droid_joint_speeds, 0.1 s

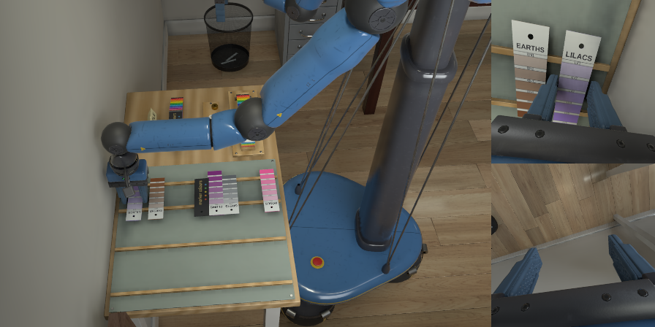R joints 33 15 98 0 -113 -33, 448 -455 94, 0 0 -100, 0 100 0, 94. L joints 7 31 58 0 -89 -90, 613 281 11, 0 1 -100, 99 12 0, 43. Torso joints 695. Base. Camera 260 1079 1121, 5 -64 -77, -100 -6 -1

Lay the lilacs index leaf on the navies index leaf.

[0.00, 0.00, 0.00, 0.00, 0.00, 0.00, 0.00, 0.00, 0.00, 0.00, 0.00, 0.00, 0.00, 0.64, 0.000, 0.000, 0.000, 0.00]
